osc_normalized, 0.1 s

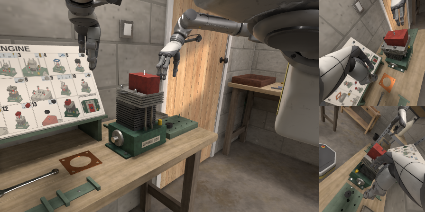R 625 -186 287, 1 0 -100, -10 99 0, 85, tips 10 0 134, 26 101 136, 7 101 135, -11 44 72. L 593 196 351, 0 0 -100, -81 58 0, 11, tips 15 -31 134, 16 -69 135, 7 -47 80, -11 -44 72. Base. Camera 42 512 422, 64 -71 -29, -73 -68 6

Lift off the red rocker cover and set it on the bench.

[-0.006, 0.098, 0.100, 0.005, 0.000, -0.021, -0.63, 0.000, 0.000, 0.000, 0.000, 0.000, 0.000, 0.000, 0.000, 0.000, 0.000, 0.000, 0.000, 0.000, 0.000, 0.000, 0.000, 0.000, 0.000, 0.78, 0.000, 0.000, 0.000, 0.000, 0.000, 0.000, 0.000, 0.000, 0.000, 0.000, 0.000, 0.000, 0.000, 0.000, 0.000]
